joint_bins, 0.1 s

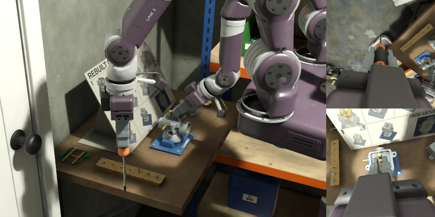R joints -31 21 76 84 21 -44 0, 423 -36 125, 68 12 -72, 17 -98 1, 12. L joints 38 8 34 105 0 34 0, 321 391 281, -1 0 -100, 61 -79 0, 32. Torso joints 837. Base. Camera -231 1104 852, 46 -74 -48, -84 -54 3

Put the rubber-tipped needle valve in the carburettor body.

128 131 135 125 127 112 131 33 128 128 128 128 128 128 128 63 128 128 128 128
